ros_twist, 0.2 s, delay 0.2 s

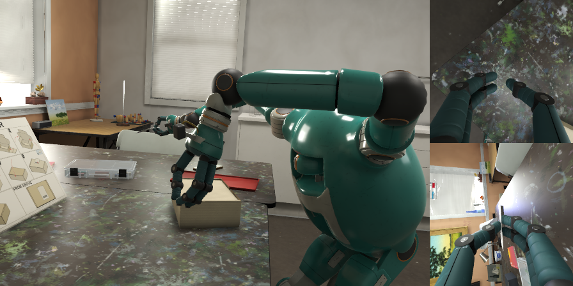R 454 -826 936, 51 -82 -26, -20 18 -96, 0, tips 0 -7 145, 12 6 146, -12 5 146. L 636 269 931, 37 -1 -93, 29 -95 13, 14, tips 0 16 145, 12 -15 146, -12 -15 147. Base. Camera 834 932 1144, -36 -92 -15, -93 36 6

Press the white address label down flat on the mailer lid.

right_twist: {linear: {x: 0.000, y: 0.000, z: 0.000}, angular: {x: 0.00, y: 0.00, z: 0.00}}
right_gripper: {position: 0.000}
right_thumb: {thumb_x: 0.000, thumb_y: 0.000, thumb_z: 0.000}
right_index: {index_x: 0.000, index_y: 0.000, index_z: 0.000}
right_middle: {middle_x: 0.000, middle_y: 0.000, middle_z: 0.000}
left_twist: {linear: {x: 0.000, y: 0.000, z: 0.000}, angular: {x: 0.00, y: 0.00, z: 0.00}}
left_gripper: {position: 0.014}
left_thumb: {thumb_x: 0.000, thumb_y: 0.000, thumb_z: 0.000}
left_index: {index_x: 0.000, index_y: 0.000, index_z: 0.000}
left_middle: {middle_x: 0.000, middle_y: 0.000, middle_z: 0.000}
cmd_vel: {linear: {x: -0.253, y: 0.043}, angular: {z: -0.58}}
